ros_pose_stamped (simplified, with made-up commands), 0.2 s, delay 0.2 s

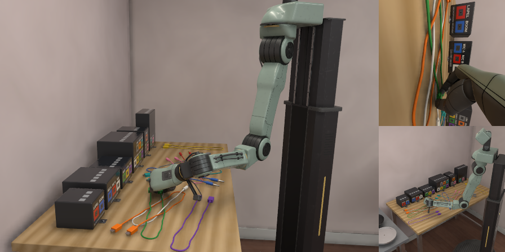R 576 20 16, -14 -78 -61, 98 -18 1, 3, tips 19 42 149, 21 75 150, 8 52 84, -13 49 74. Base. Camera 862 1182 525, -32 -93 -20, -95 32 1
pose: {position: {x: 0.5758, y: 0.0196, z: 0.0163}, orientation: {x: 0.690, y: 0.574, z: -0.337, w: 0.284}}
gripper: {position: 0.0029}
thumb: {thumb_x: 0.0189, thumb_y: 0.0419, thumb_z: 0.1487}
index: {index_x: 0.0212, index_y: 0.0754, index_z: 0.1504}
middle: {middle_x: 0.0081, middle_y: 0.0523, middle_z: 0.0839}
ring: {ring_x: -0.0132, ring_y: 0.0486, ring_z: 0.0743}
base: {forward: 0.0000, left: 0.0000, turn_left: 0.000}

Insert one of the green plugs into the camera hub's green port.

pose: {position: {x: 0.5758, y: 0.0195, z: 0.0272}, orientation: {x: 0.690, y: 0.575, z: -0.337, w: 0.284}}
gripper: {position: 0.0000}
thumb: {thumb_x: 0.0199, thumb_y: 0.0488, thumb_z: 0.1468}
index: {index_x: 0.0224, index_y: 0.0653, index_z: 0.1484}
middle: {middle_x: 0.0081, middle_y: 0.0521, middle_z: 0.0776}
ring: {ring_x: -0.0132, ring_y: 0.0496, ring_z: 0.0703}
